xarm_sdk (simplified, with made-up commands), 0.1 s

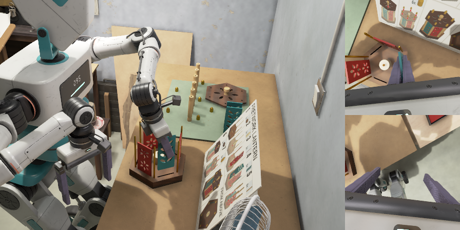R 318 -299 148, 0 0 -100, -50 -87 0, 128. L 492 -55 126, 27 21 -94, 61 -79 0, 3. Base. Camera 735 -1008 948, -20 80 -56, 96 27 4
right.set_servo_cartesian([318.4, -299.0, 147.6, -179.9, -0.1, -29.9])
right.set_gripper_position(850)
left.set_servo_cartesian([491.9, -55.0, 126.4, -179.9, -20.0, 37.5])
left.set_gripper_position(22)
base.move(0.0, 0.0, 0.0)

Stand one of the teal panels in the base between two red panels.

right.set_servo_cartesian([318.6, -298.9, 147.5, -179.9, -0.1, -29.9])
left.set_servo_cartesian([491.9, -55.0, 102.4, -180.1, -20.0, 37.5])
left.set_gripper_position(0)
